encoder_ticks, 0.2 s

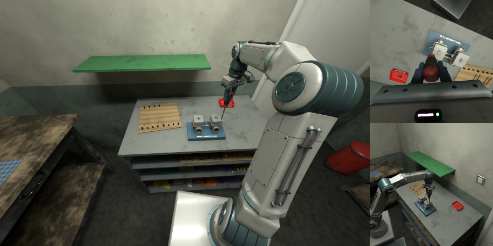R joints 22 25 31 80 -12 79 -26, 591 2 290, 1 1 -100, -59 81 0, 31. Torso joints 510. Camera 3 161 672, 69 9 -72, 13 -99 0
2294,2328,2405,2953,1908,2943,1750,31,510

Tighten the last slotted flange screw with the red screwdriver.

2244,2319,2333,2953,1934,2936,2058,23,510
